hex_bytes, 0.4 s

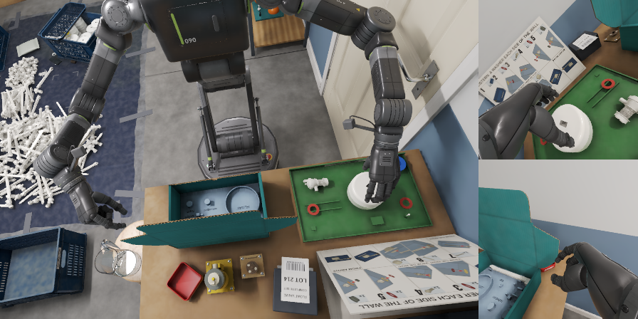R -412 715 179, 60 79 -9, 13 -20 -97, 5, tips 15 38 124, 21 80 126, 5 36 72, -9 33 67, -20 34 62. L 292 803 278, -1 100 -10, 10 10 99, 89, tips 15 6 125, 21 -100 126, 4 -98 126, -12 -97 122, -26 -93 108. Base. Camera 1776, -10 90 42, 99 11 0

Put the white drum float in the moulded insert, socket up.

800800800800800800F3680080080080080080080080080080080080080080080073C8208E27BB7F77A50007F48C67A080173C7917FF74379A7FF7377927FE72C772800800800
